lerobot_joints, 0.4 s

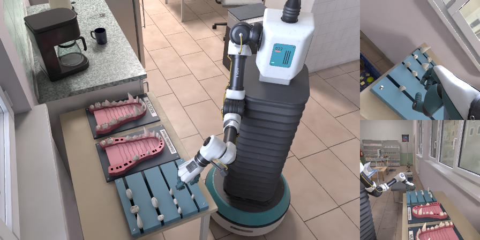R joints 25 -3 76 -36 -77 45, 551 -295 43, -5 -11 -99, 70 -71 4, 13, tips 17 27 106, 17 67 108, 7 44 74, -10 40 66, -22 39 60. Torso joints 400. Base. Camera 1284 -139 1145, -70 -18 -69, -24 97 0
{"j1.pos": 25.3, "j2.pos": -3.5, "j3.pos": 75.8, "j4.pos": -35.9, "j5.pos": -76.7, "j6.pos": 44.8, "grip.pos": 14, "thumb_x.pos": 17.4, "thumb_y.pos": 27.0, "thumb_z.pos": 106.1, "index_x.pos": 17.3, "index_y.pos": 66.8, "index_z.pos": 107.7, "middle_x.pos": 6.6, "middle_y.pos": 43.8, "middle_z.pos": 73.7, "ring_x.pos": -9.6, "ring_y.pos": 39.8, "ring_z.pos": 65.9, "little_x.pos": -21.5, "little_y.pos": 38.8, "little_z.pos": 59.7, "t1.pos": 400.3, "forward.pos": 0.0, "left.pos": 0.0, "turn_left.pos": 0.0}

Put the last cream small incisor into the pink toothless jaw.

{"j1.pos": 30.9, "j2.pos": -7.2, "j3.pos": 62.4, "j4.pos": -43.8, "j5.pos": -76.7, "j6.pos": 57.3, "grip.pos": 14, "thumb_x.pos": 17.4, "thumb_y.pos": 26.9, "thumb_z.pos": 106.1, "index_x.pos": 17.5, "index_y.pos": 66.3, "index_z.pos": 107.5, "middle_x.pos": 6.6, "middle_y.pos": 43.9, "middle_z.pos": 73.2, "ring_x.pos": -9.6, "ring_y.pos": 39.8, "ring_z.pos": 65.7, "little_x.pos": -21.2, "little_y.pos": 38.8, "little_z.pos": 59.2, "t1.pos": 400.3, "forward.pos": 0.0, "left.pos": 0.0, "turn_left.pos": 0.0}
